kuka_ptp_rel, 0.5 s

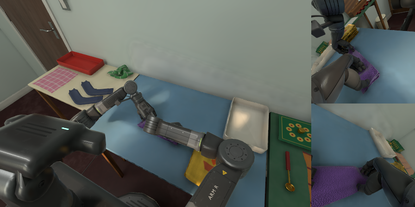R joints 101 20 -99 108 57 -106 127, 498 -79 22, 4 -2 -100, 76 -65 4, 36, tips 14 20 125, 21 70 126, 4 71 125, -13 71 121, -28 71 109. L joints 69 27 -46 81 93 -96 -63, 509 99 23, -1 -2 -100, 34 94 -3, 32, tips 15 -22 125, 21 -70 126, 4 -69 125, -12 -69 122, -28 -71 109. Torso joints 182. Base. Camera 117 -206 725, 58 34 -74, 45 -89 -5

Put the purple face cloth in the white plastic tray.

R: PTP_REL {A1 -0.03, A2 -0.42, A3 0.11, A4 -0.40, A5 0.06, A6 -0.08, A7 -0.03}
R: GRIP(16.8)
R: SET_thumb({thumb_x 0.5, thumb_y 6.1, thumb_z -0.3})
R: SET_index({index_x -0.1, index_y -10.6, index_z -0.6})
R: SET_middle({middle_x 0.1, middle_y -7.8, middle_z -0.1})
R: SET_ring({ring_x 0.0, ring_y -8.0, ring_z 0.0})
R: SET_little({little_x 0.6, little_y -7.7, little_z 0.0})
L: PTP_REL {A1 -0.06, A2 -0.41, A3 0.00, A4 -0.20, A5 0.09, A6 0.13, A7 0.13}
L: GRIP(12.8)
L: SET_thumb({thumb_x -0.1, thumb_y -8.4, thumb_z -0.3})
L: SET_index({index_x 0.0, index_y 8.7, index_z 0.1})
L: SET_middle({middle_x 0.1, middle_y 7.3, middle_z -0.2})
L: SET_ring({ring_x 0.0, ring_y 7.4, ring_z 0.1})
L: SET_little({little_x -0.2, little_y 7.9, little_z 0.0})
